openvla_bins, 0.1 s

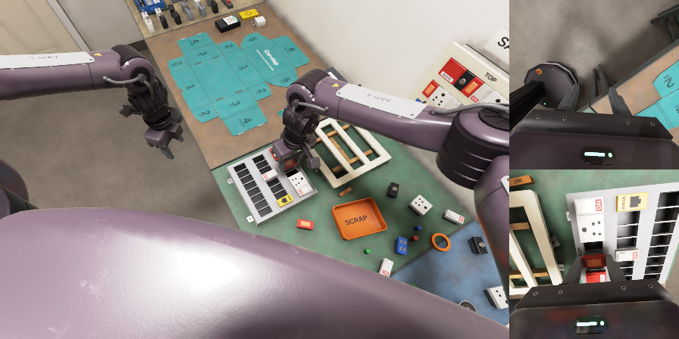R 105 -20 734, 0 46 89, -88 42 -22, 44. L -243 -69 738, 0 45 89, 30 -85 43, 56. Base. Camera 714, 0 -46 -89

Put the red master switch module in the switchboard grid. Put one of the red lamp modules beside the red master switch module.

128 130 131 128 128 128 78 128 128 128 128 128 128 129 128 128 128
